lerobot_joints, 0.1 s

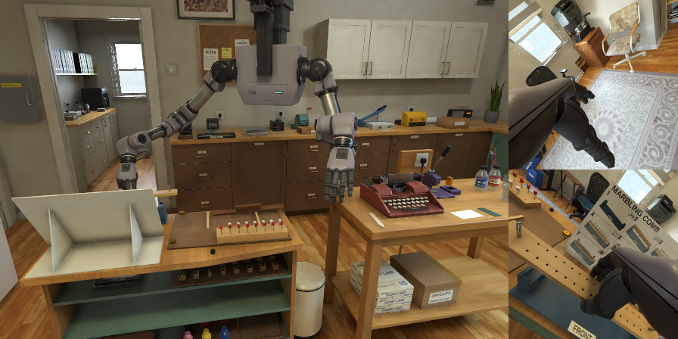R joints -4 46 89 69 -56 -42, 438 -483 983, 0 0 -100, 84 55 0, 38, tips 16 20 124, 23 73 125, 5 73 126, -12 43 56, -28 40 51. L joints 6 21 119 18 -86 10, 488 351 1126, 0 0 -100, -100 0 0, 96, tips 15 12 123, 26 -105 124, 5 -106 125, -16 -106 122, -40 -102 103. Torso joints 666. Base. Camera 1408 425 1478, -90 -33 -30, -34 94 -1
{"right_j1.pos": -3.5, "right_j2.pos": 45.8, "right_j3.pos": 89.1, "right_j4.pos": 69.4, "right_j5.pos": -56.2, "right_j6.pos": -41.9, "right_grip.pos": 40, "right_thumb_x.pos": 15.6, "right_thumb_y.pos": 20.0, "right_thumb_z.pos": 124.5, "right_index_x.pos": 22.8, "right_index_y.pos": 73.2, "right_index_z.pos": 125.5, "right_middle_x.pos": 5.0, "right_middle_y.pos": 73.0, "right_middle_z.pos": 125.5, "right_ring_x.pos": -11.8, "right_ring_y.pos": 43.1, "right_ring_z.pos": 55.6, "right_little_x.pos": -27.8, "right_little_y.pos": 40.5, "right_little_z.pos": 50.9, "left_j1.pos": 5.7, "left_j2.pos": 21.4, "left_j3.pos": 118.8, "left_j4.pos": 18.2, "left_j5.pos": -85.7, "left_j6.pos": 10.2, "left_grip.pos": 100, "left_thumb_x.pos": 15.0, "left_thumb_y.pos": 12.0, "left_thumb_z.pos": 123.1, "left_index_x.pos": 25.9, "left_index_y.pos": -105.4, "left_index_z.pos": 124.4, "left_middle_x.pos": 5.0, "left_middle_y.pos": -106.2, "left_middle_z.pos": 125.3, "left_ring_x.pos": -16.1, "left_ring_y.pos": -106.4, "left_ring_z.pos": 121.7, "left_little_x.pos": -39.7, "left_little_y.pos": -102.0, "left_little_z.pos": 103.2, "t1.pos": 665.7, "forward.pos": 0.0, "left.pos": 0.0, "turn_left.pos": 0.0}

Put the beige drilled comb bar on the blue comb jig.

{"right_j1.pos": -2.1, "right_j2.pos": 46.5, "right_j3.pos": 87.5, "right_j4.pos": 70.4, "right_j5.pos": -56.7, "right_j6.pos": -42.4, "right_grip.pos": 24, "right_thumb_x.pos": 18.7, "right_thumb_y.pos": 49.1, "right_thumb_z.pos": 116.4, "right_index_x.pos": 21.9, "right_index_y.pos": 57.8, "right_index_z.pos": 121.5, "right_middle_x.pos": 5.0, "right_middle_y.pos": 58.2, "right_middle_z.pos": 121.0, "right_ring_x.pos": -11.7, "right_ring_y.pos": 43.1, "right_ring_z.pos": 55.5, "right_little_x.pos": -27.6, "right_little_y.pos": 40.6, "right_little_z.pos": 50.9, "left_j1.pos": 5.8, "left_j2.pos": 21.2, "left_j3.pos": 118.7, "left_j4.pos": 18.1, "left_j5.pos": -85.8, "left_j6.pos": 10.1, "left_grip.pos": 100, "left_thumb_x.pos": 15.0, "left_thumb_y.pos": 11.9, "left_thumb_z.pos": 123.1, "left_index_x.pos": 25.9, "left_index_y.pos": -105.4, "left_index_z.pos": 124.4, "left_middle_x.pos": 5.0, "left_middle_y.pos": -106.2, "left_middle_z.pos": 125.3, "left_ring_x.pos": -16.1, "left_ring_y.pos": -106.4, "left_ring_z.pos": 121.7, "left_little_x.pos": -39.7, "left_little_y.pos": -102.0, "left_little_z.pos": 103.2, "t1.pos": 665.8, "forward.pos": 0.0, "left.pos": -0.3, "turn_left.pos": 0.0}
